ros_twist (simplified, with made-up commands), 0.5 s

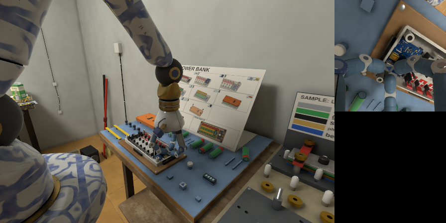R 428 26 888, 0 0 -100, -19 98 0, 15, tips 0 -17 133, 13 7 132, -14 8 132. Base. Camera 197 -349 1184, 48 81 -33, 86 -51 -1

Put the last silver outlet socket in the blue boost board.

twist: {linear: {x: 0.000, y: -0.002, z: 0.012}, angular: {x: 0.00, y: 0.00, z: 0.00}}
gripper: {position: 0.019}
thumb: {thumb_x: 0.000, thumb_y: 0.000, thumb_z: 0.000}
index: {index_x: 0.003, index_y: 0.001, index_z: 0.000}
middle: {middle_x: -0.004, middle_y: 0.002, middle_z: 0.000}
cmd_vel: {linear: {x: 0.000, y: 0.000}, angular: {z: 0.000}}
